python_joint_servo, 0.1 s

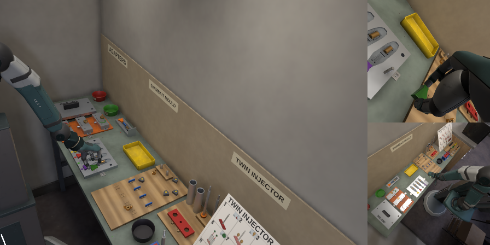R joints 105 18 142 -19 -19, -46 -400 114, -20 0 -98, -1 -100 0, 15, tips 15 25 124, 15 67 125, 7 44 63. Torso joints 628. Base. Camera -1022 -82 1069, 64 -52 -57, -57 -81 12
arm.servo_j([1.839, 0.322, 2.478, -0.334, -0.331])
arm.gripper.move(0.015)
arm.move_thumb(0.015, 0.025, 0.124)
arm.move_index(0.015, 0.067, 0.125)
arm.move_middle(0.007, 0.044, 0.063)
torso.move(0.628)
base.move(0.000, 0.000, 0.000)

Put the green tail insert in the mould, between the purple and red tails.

arm.gripper.move(0.000)
arm.move_thumb(0.016, 0.034, 0.122)
arm.move_index(0.016, 0.058, 0.123)
base.move(0.050, 0.000, -0.001)
